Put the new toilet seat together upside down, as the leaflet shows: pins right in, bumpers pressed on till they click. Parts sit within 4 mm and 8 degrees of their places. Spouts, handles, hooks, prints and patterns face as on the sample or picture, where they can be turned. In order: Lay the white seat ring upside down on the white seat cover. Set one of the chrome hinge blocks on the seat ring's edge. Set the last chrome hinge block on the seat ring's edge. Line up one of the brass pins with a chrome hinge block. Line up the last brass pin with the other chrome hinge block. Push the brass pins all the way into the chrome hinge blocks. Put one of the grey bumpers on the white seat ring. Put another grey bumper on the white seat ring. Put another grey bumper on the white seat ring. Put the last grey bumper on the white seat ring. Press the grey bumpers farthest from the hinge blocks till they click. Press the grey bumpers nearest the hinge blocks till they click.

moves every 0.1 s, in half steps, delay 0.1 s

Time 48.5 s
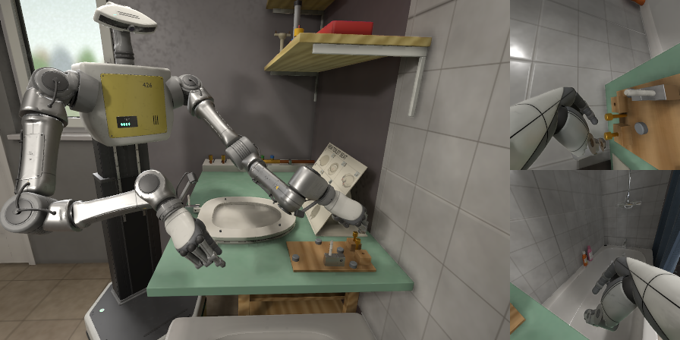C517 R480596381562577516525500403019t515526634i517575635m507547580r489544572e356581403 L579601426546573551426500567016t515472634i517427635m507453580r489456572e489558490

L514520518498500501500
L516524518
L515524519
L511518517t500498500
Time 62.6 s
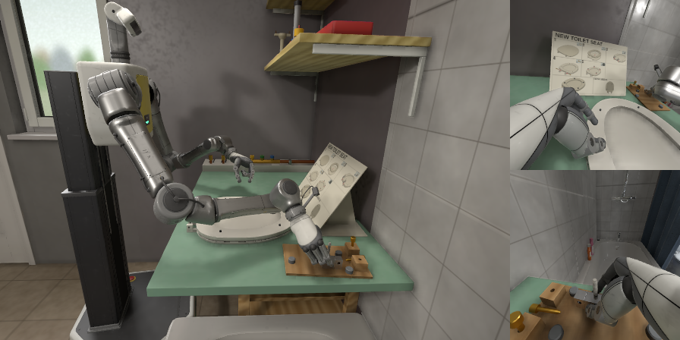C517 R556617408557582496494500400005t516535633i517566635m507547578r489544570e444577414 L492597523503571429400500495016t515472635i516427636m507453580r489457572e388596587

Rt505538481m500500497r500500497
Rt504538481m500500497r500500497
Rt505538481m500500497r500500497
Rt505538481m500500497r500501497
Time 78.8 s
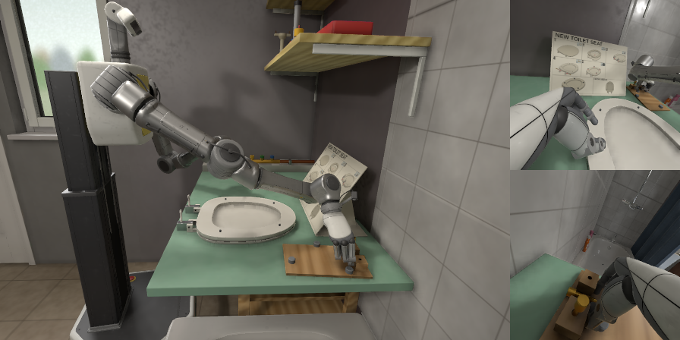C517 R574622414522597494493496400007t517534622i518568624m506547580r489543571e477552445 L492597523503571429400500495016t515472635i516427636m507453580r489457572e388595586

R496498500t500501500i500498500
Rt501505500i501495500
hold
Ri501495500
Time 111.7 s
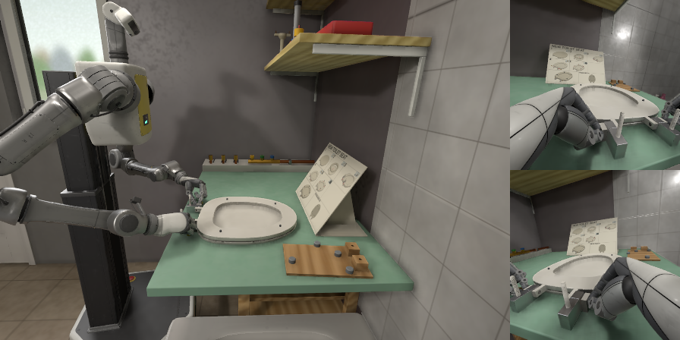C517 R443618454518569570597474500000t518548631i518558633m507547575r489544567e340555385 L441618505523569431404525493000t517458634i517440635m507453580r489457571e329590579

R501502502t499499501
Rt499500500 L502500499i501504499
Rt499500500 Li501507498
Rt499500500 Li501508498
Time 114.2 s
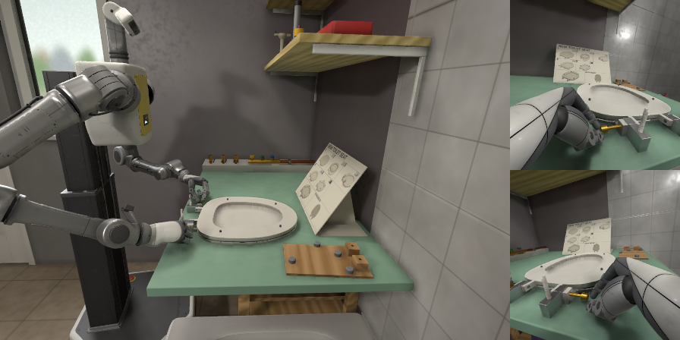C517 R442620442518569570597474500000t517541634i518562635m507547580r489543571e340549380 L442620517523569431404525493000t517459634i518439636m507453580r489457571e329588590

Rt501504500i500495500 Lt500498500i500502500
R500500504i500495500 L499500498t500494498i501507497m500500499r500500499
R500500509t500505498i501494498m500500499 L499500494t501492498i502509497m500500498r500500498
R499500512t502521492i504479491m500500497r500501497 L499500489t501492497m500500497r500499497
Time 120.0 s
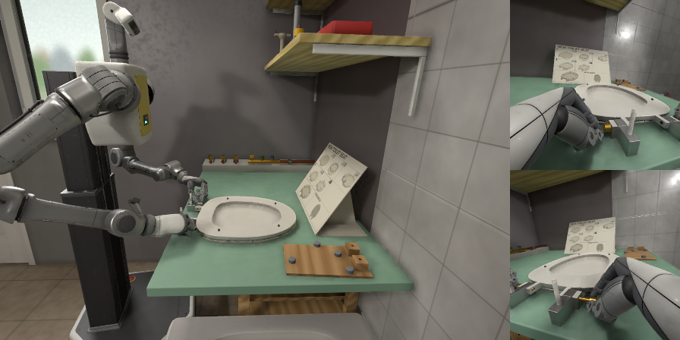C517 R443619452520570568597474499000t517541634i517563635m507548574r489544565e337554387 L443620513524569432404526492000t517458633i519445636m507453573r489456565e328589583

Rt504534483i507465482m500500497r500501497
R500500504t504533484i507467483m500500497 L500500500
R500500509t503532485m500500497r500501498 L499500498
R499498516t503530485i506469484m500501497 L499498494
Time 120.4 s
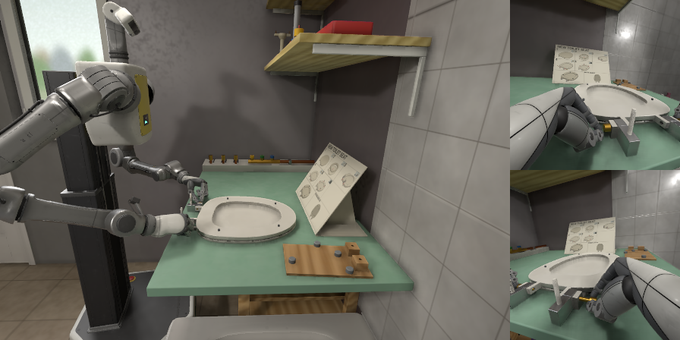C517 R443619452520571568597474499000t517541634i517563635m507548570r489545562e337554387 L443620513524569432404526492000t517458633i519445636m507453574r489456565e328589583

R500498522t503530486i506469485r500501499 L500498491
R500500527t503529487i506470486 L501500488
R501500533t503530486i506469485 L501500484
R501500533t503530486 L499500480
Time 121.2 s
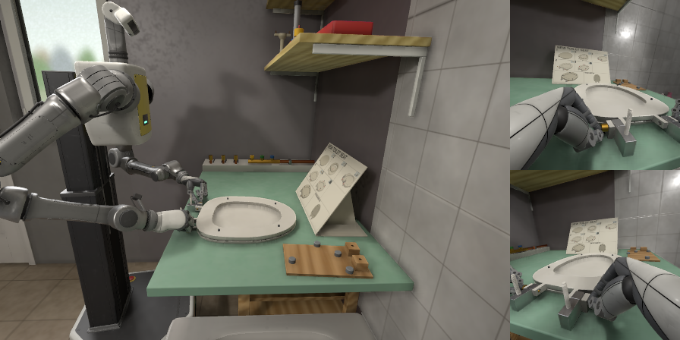C517 R442618457520571567597474499000t518548631i518557633m507548568r489546561e336557389 L442619512525570433404526492000t517458633i518444636m507453574r489456565e327589581

Rt501513495i503486494m500500507r500499505
Rt500512496i502488495m500501497r500501498
R502504517t500506498i501494498m500500498r500500498 L501502488i501504499
R499500507t500499500i500501500m500499501r500499501 L500502500498502501500
R499498503500498500500m500499502 L501502506500502500500
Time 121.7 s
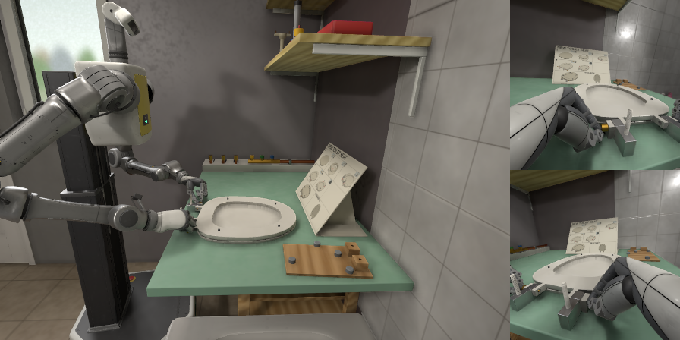C517 R442618457520571567597474499000t518547632i518556633m507547576r489544567e336557389 L442620512525570433404526491000t517458633i518444636m507453574r489456565e327589581

Rt500497500i500503500 Lt501497500
R501498502500500500500t499494501i499506501m500500501r500500501
Rt499493501i499507501
R499500498t498491501i498511502m500500501r500500501
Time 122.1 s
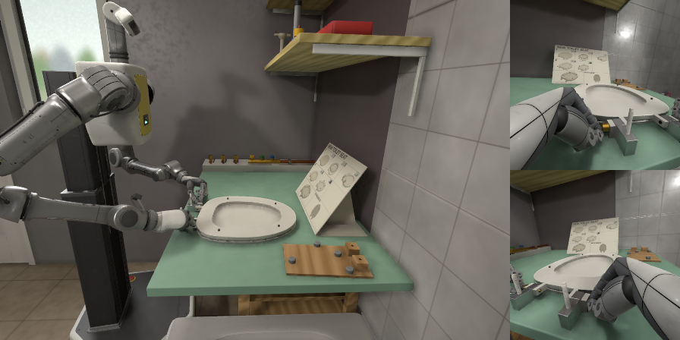C517 R442618456519571568597474500000t517543632i518559633m507546578r489543569e337556389 L442620512525570433404526492000t517458634i518445636m507453574r489456565e327589582

R500502491t499493501i498511502m500500501r500501502
R501502484t499494501i499506501m500500501
R502502478i500501500
R500502475m500500501
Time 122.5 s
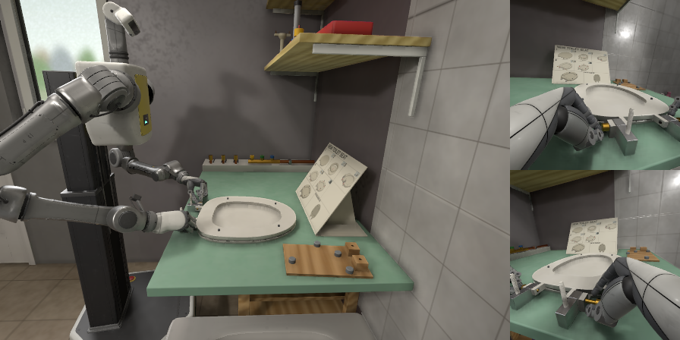C517 R442618455519571568597474500009t516534634i516571636m507547579r489544571e337555388 L442620512525570433404526492000t517458634i518445636m507453574r489456565e327589582

R501502472
R500502475t501504500i500497500
R497504477t501505500i500496500
R493504481i500496500
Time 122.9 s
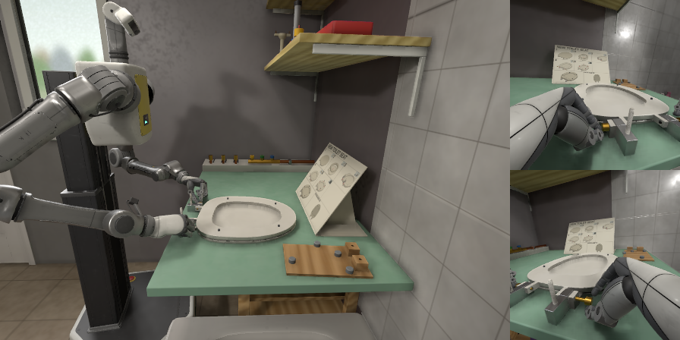C517 R442619449519571568597474500009t516533634i517569635m507547580r489544571e338552385 L442620512525570433404526492000t517458634i518445636m507453574r489456565e328589582

R493502486t500504500i500495500
R495500491t501504500i501495500
Ri501495500
Rt501504500i501495500
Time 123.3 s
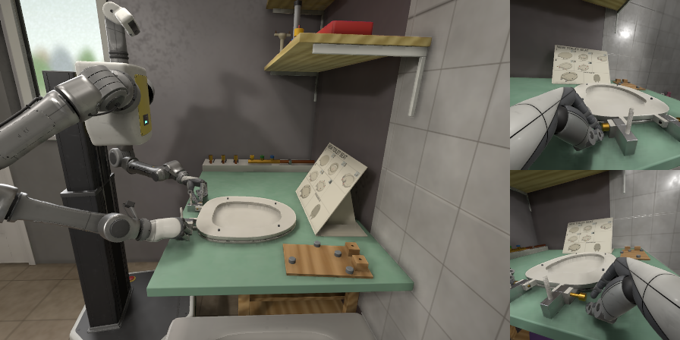C517 R441619445519571568597474499000t517538634i517563636m507547580r489544571e337550383 L442620512525570433404526492000t517458634i518445636m507453574r489456565e327589582

Ri500495500 Li501502499
Rt500504500i500495500
Rt500504500i500496500
R500500504t500502500 Lt501497499
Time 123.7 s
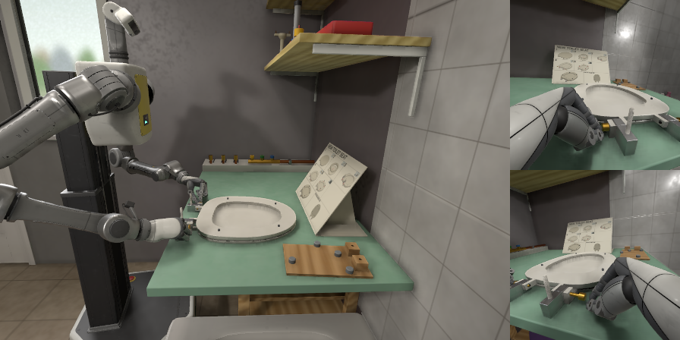C517 R441620445519571568597474499000t517542634i518558636m507547580r489544571e337550383 L442620512525570433404526492000t517458634i519446635m507453574r489456565e327589582

R500500509t501510497i502488496m500500499r500500499 L500500500
R498498514t503525489i505473488m500500497r500500497 L501500497m500500501
R500498518t503530486i506469484m500500496 L500500496t501496498
R500498522t502521491i504478490r500500497 L499500494
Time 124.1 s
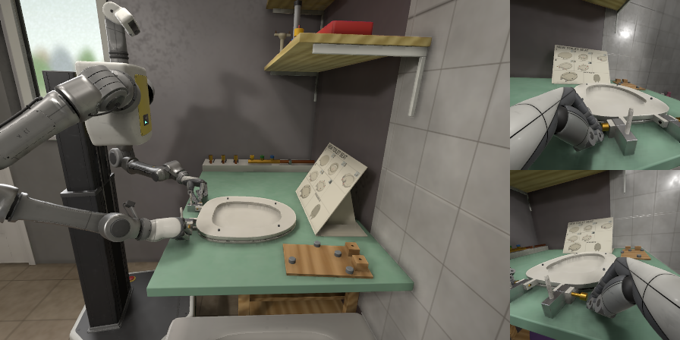C517 R441620447519571568597474499000t517544634i518555636m507547579r489544570e337551384 L442620512525570433404526492000t517459634i519447635m507453574r489456565e328589582

R500498522t502511495i502488495m500500497r500500497 L500500491i500499500
R500498527t501502498i501498499m500500497r500500497 L499500489t501496499m500500499
R501498533m500500497r500500497 L499500485
R500498538t501502499i501498499m500500497r500501497 L499500480
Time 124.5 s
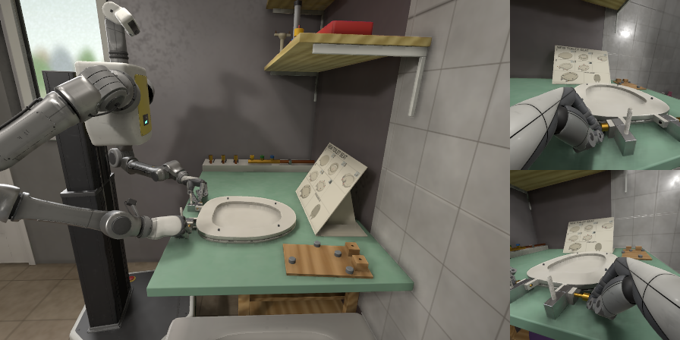C517 R441620449520572567597474499000t517543634i518555635m507547575r489544566e336552386 L442620512525571434404527492000t517459634i519447635m507453574r489456565e327589581

R500498543m500501498 L499500476t501497499
R501500545m500501500r500501500 L499502471
R502500542r500500501 L499502469
R501500536
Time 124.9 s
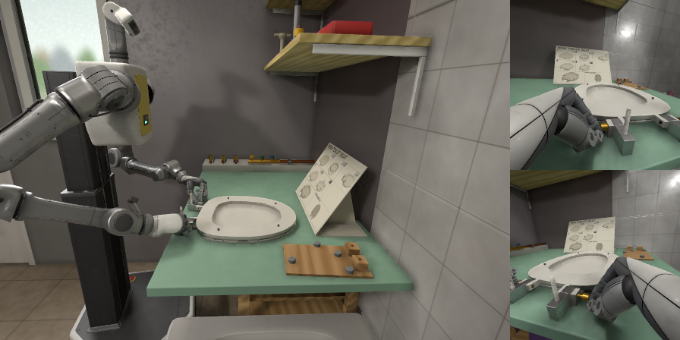C517 R441620452520572566597474499000t517542634i518555635m507547572r489545563e335554388 L442620513526571435404527491000t517459634i518446635m507453574r489456565e326589580

Rm500500501r500500501
hold
hold
R500502527 L499502469
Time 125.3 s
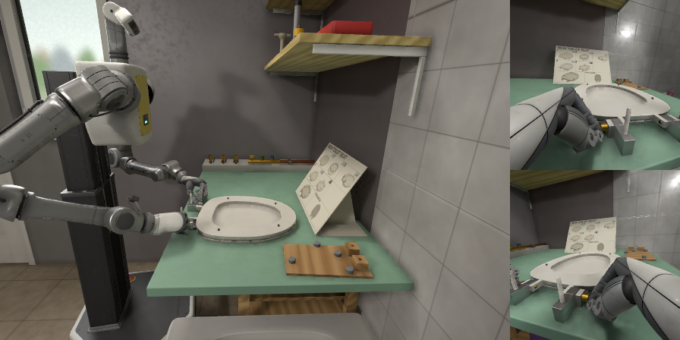C517 R441619454520572566597474499000t517542634i518555635m507548573r489545565e335555389 L442620512526571435404527491000t517459634i518446635m507453574r489456565e326589579

R501502531 L500502466
hold
R500500500500500500500 L500500500500500500500
Ri501498500
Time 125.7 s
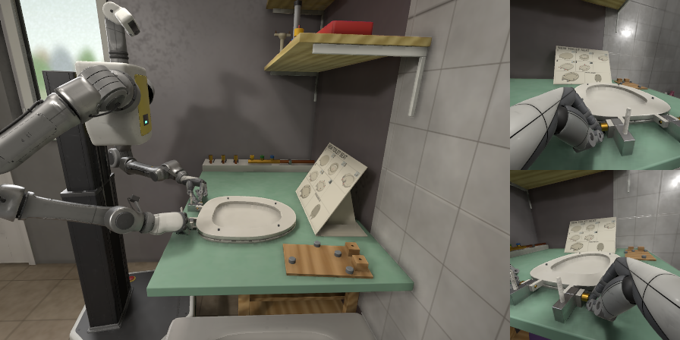C517 R441619454520572566597474498000t517542634i518555635m507548573r489545565e335555389 L442620512526571435404527491000t517459633i518446635m507453574r489456565e326589579

hold
hold
hold
R502496499 L501498502
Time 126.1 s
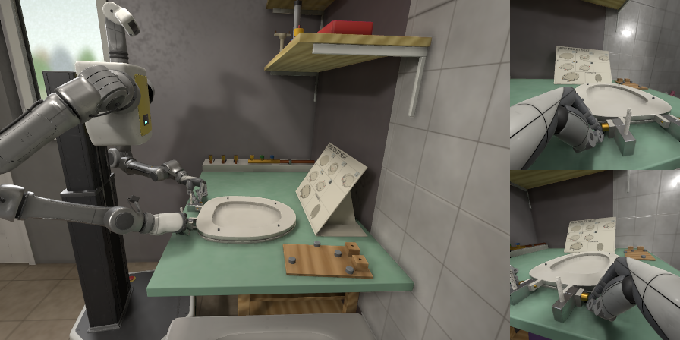C517 R441620453520572566597474498000t517543634i518556636m507548573r489545565e335555389 L442620512526572435404527491000t517460634i519447635m507453574r489456565e326589578

R502494495 L501494506
R501484488 L501482515
R502474483 L503468523
R511462478499502503500 L514450527
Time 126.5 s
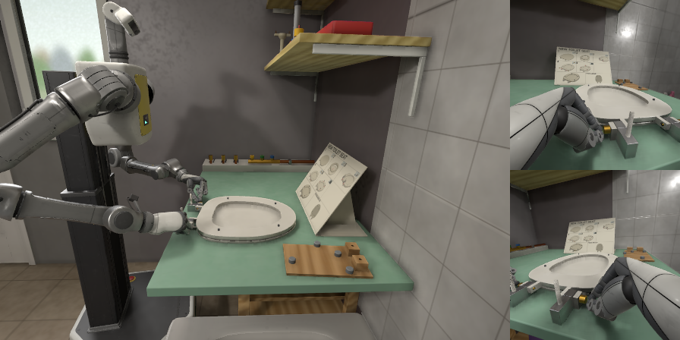C517 R441617451520572566597474498000t517543634i519556636m507548573r489545565e335553388 L442617514526571435404527491000t517460634i519447635m507453574r489456565e326589580

R526454473499506503500i500498499 L528440528t500497499i500498500
R549454468498510505500t499497500i499504501m500500502r500499502 L551438532t500502500i500492502m500500502r500500501
R568462462499514507500t498487500i498515501m500499505r500499504 L572442539t498512500i498481503m500500504r500501504
R584472458498520510500t497481500i498522500m500500506r500499506 L588454544t497517500i497474503m500500506r500501505
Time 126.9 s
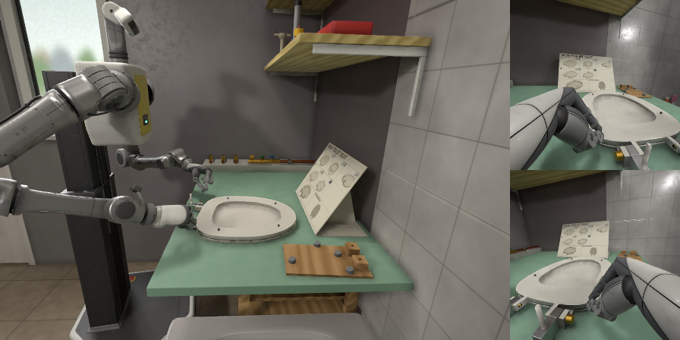C517 R448608445521573565597477494000t517541634i518558636m507547574r489544566e338549382 L450605520526571435404527491000t517461634i519445636m507453575r489456566e333590588

R591480455497524511500 L597464548i497479500r500501504
R595484453497524511500i499510499 L601474551t499507500e611500562
R595488453497526511500t500498500 L602478553i500496497r500500501e608492559
R597494452496526509500 L602484553t500499500e601486551
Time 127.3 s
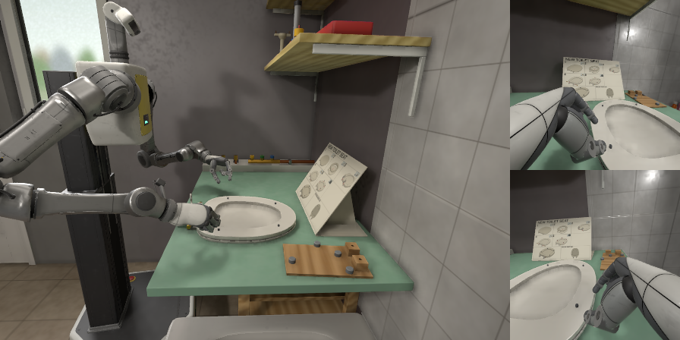C517 R468605435525576560597485479023t514524634i516578636m507548580r489544571e349553378 L471598530525571435404526491022t514476634i517423637m507453580r489457571e356593600

R597496452496528509500 L602488553i499500499
R597498452498528510500t500501500 L600490554
R594500455498528510500e581534500 L597492551
R596502454497526508500 L588492547t500499500
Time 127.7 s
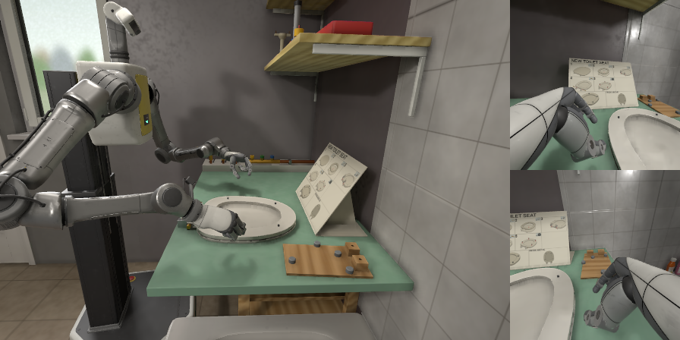C517 R489604424530578554592492461022t514524634i516578636m507548580r489544571e365561376 L493596541525571435404526491021t514475634i516423635m507453580r489457571e377588610

R594504455497526508500 L575494540
R595506457499528507500 L551496528
R592510461499526507500 L528498515
R583514468498524505500 L509498509
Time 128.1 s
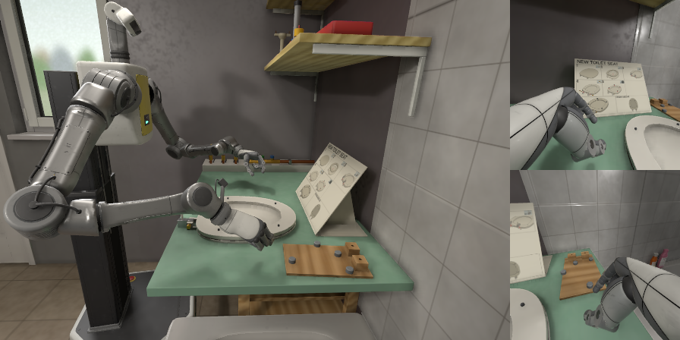C517 R509606414535580548583498444022t514525634i516578636m507548580r489544571e383567377 L507595547525571435404526491021t514474634i516423635m507453580r489457571e391583616

R573516475499520503500e572526526
R558518486499514503500e559520523
R541516492499508503500e542516521
R521512498e524512517
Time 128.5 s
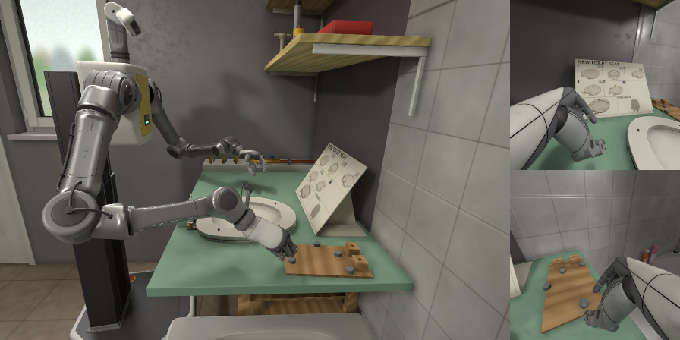C517 R524610409537582544576501435022t514525634i516578636m507548580r489544571e398572382 L508595548526571435404527491021t514474634i516423635m507453580r489457571e392583616

R510506502e515508510
R504502503499502498500e507504505
Re504502503
hold
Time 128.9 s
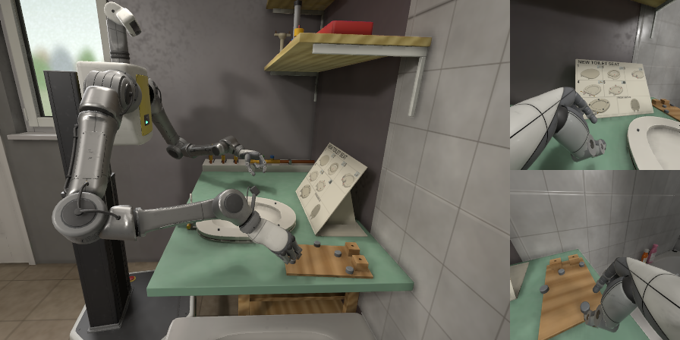C517 R527612409538582543575500433022t514525634i516578636m507548580r489544571e401573384 L508595548526571435404527491021t514474634i516423635m507453580r489457571e392583616

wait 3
R496496500 L497498499
hold
R496496500
hold
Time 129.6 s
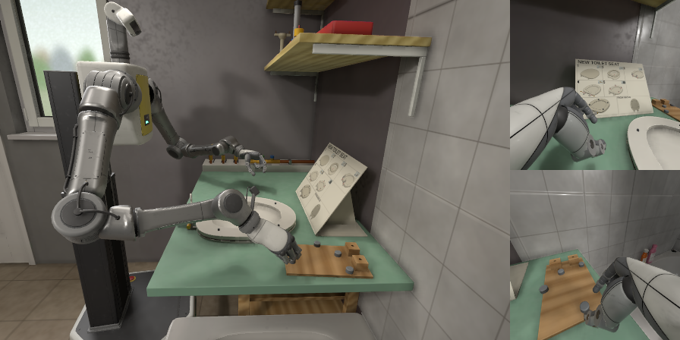C517 R526612409538582543574500433022t514525634i516578636m507548580r489544571e401573384 L508595548526571435404527491021t514474634i516423635m507453580r489457571e392583616

hold
R502504504
R506514508498500501500
R508524511
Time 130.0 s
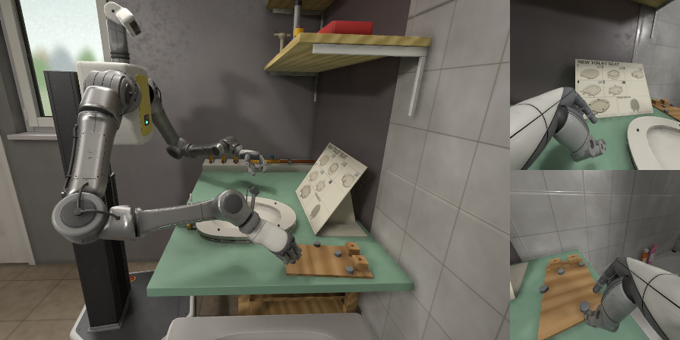C517 R527612409538582543575500433022t514525634i516578636m507548580r489544571e401574384 L508595548526571435404527491021t514474634i516423635m507453580r489457571e392583616

R512528514500502500500
R512524514
R508518511i500499500 L496498502
R502512508t501504500i500496500
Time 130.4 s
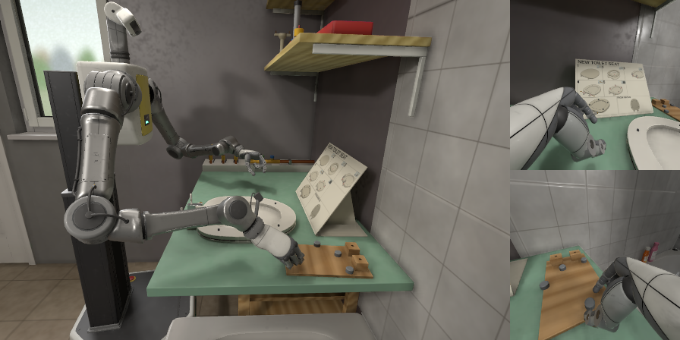C517 R530618411538582543574500433022t514525634i516578636m507548580r489544571e404577388 L508595548526571435404527491021t514474634i516423635m507453580r489457571e392583616

R501506506t501507500i500493500
Rt501510500i500490500
Rt500501500i500493500
Rt500502499i500498499m500499499r500500499
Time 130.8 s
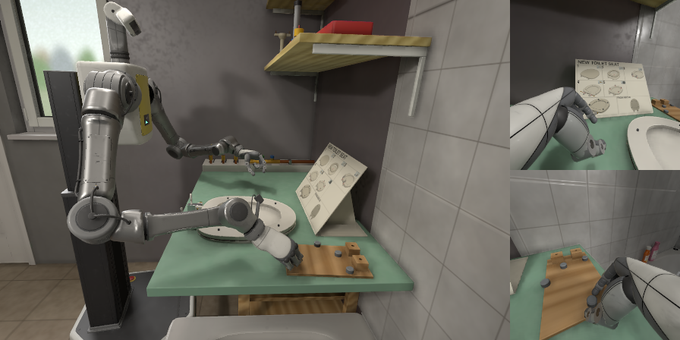C517 R530619412538582543574500433013t515529634i516570636m507548580r489544571e404578390 L508595548526571435404527491021t514474634i516423635m507453580r489457571e392583616

Rt501503498i501498498m500500496r500500497
Rt501504499
Rm500500497r500500497
Rm500500497r500500497
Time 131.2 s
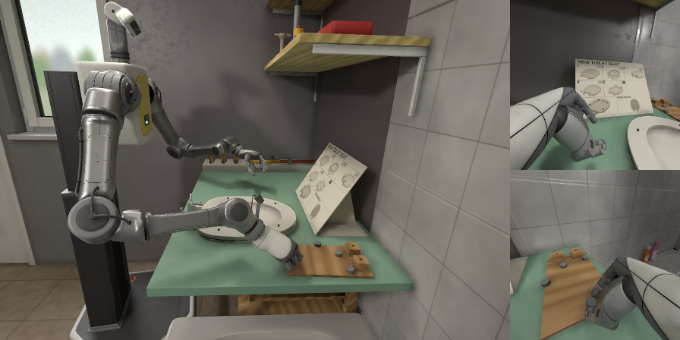C517 R530620412538582543574500433011t515530633i517567634m507548576r489544568e404578390 L508595548526571435404527491021t514474634i516423635m507453580r489457571e392583616

Rt500502500m500500497r500500497
Rt499500500i499501500m500500497r500500497
Rt499499500i499502500r500501498
hold
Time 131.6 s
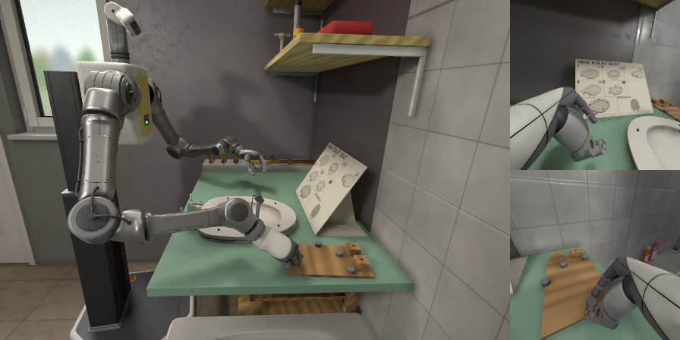C517 R530620412538582543574500433010t515531633i517568634m507548573r489544565e404578390 L508595548526571435404527491021t514474634i516423635m507453580r489457571e392583616

Rt499498500i500503501m500500502r500500501
Rt499496501i500505501m499501504r500499505
Rt499496501i499507501m499501505r500499506
Rr500500506
Rt500498500i500504501m500500502r500500503
